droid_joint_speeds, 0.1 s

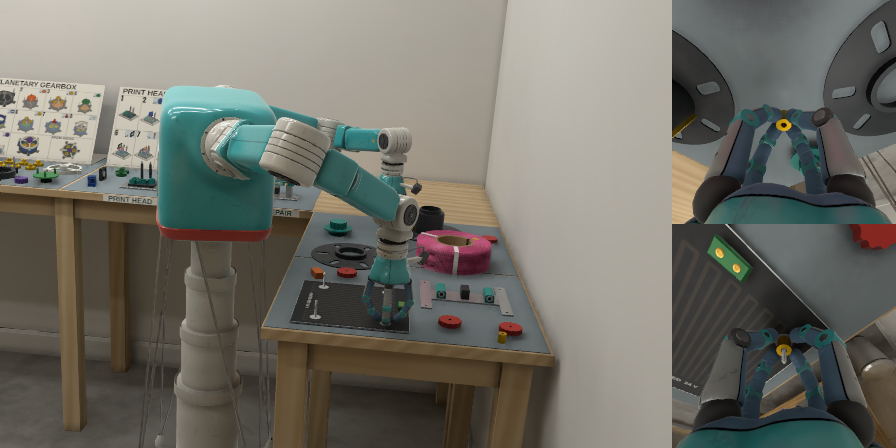R joints 54 100 -76 124 -93 62 -33, 323 -449 883, 1 0 -100, -32 -95 0, 23, tips 0 -18 123, 18 0 123, 0 18 123, -17 0 123. L joints 71 28 -59 90 -106 99 -32, 464 77 924, 0 0 -100, -21 -98 0, 9, tips 0 11 122, 12 0 123, 0 -11 123, -11 0 123. Torso joints 450. Base. Camera -92 -1798 1471, 21 94 -28, 98 -20 6

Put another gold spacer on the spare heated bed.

[0.00, 0.00, 0.00, 0.00, 0.01, 0.00, 0.00, 0.79, 0.000, 0.000, 0.000, 0.000, 0.000, 0.000, 0.000, 0.000, 0.000, 0.000, 0.000, 0.000, 0.00, 0.00, 0.00, -0.01, 0.00, 0.00, 0.00, 1.00, 0.000, 0.000, 0.000, 0.000, 0.000, 0.000, 0.000, 0.000, 0.000, 0.000, 0.000, 0.000, 0.000, 0.000, 0.000, 0.00]
